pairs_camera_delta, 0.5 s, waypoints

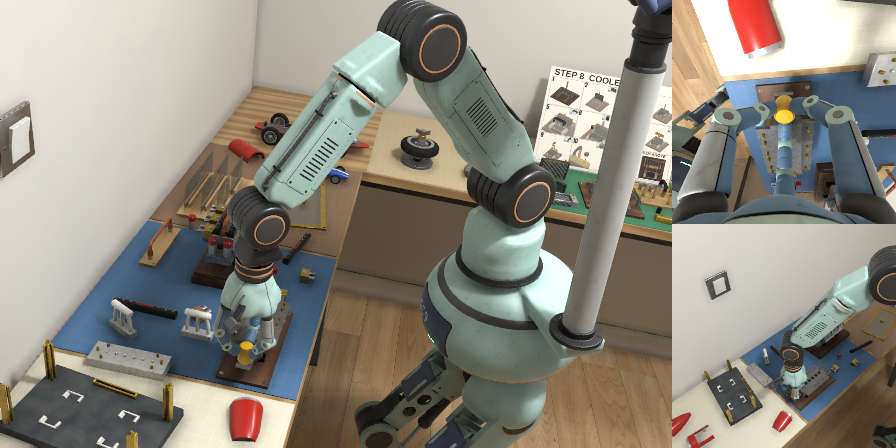R -148 201 1120, -14 84 52, -72 -45 53, 19, tips 0 -17 147, 17 6 146, -14 10 146. Base. Camera 851, 14 -84 -52

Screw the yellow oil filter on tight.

position x=+0 y=-1 z=+1 rotation rx=-5.1 ry=+31.3 rz=+19.4 grip=-15 thumb thumb_x=+0 thumb_y=+12 thumb_z=-5 index index_x=-17 index_y=+0 index_z=-7 middle middle_x=+8 middle_y=-13 middle_z=-6 | base forward=+0 left=+0 turn_left=+0.0
